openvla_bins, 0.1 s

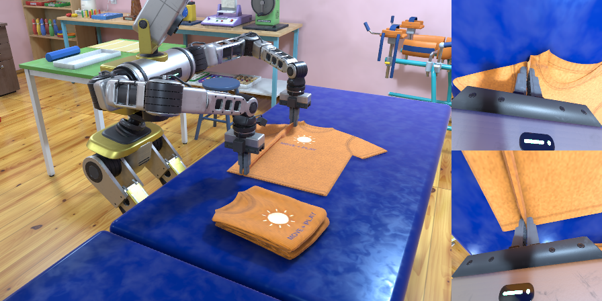R 57 59 1267, 2 90 43, 88 19 -44, 4. L 265 -107 1611, 1 91 42, 88 20 -44, 4. Base. Camera 615, -1 -90 -43

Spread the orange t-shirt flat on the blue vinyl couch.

128 124 126 128 128 128 12 127 124 126 128 128 128 11 128 128 128
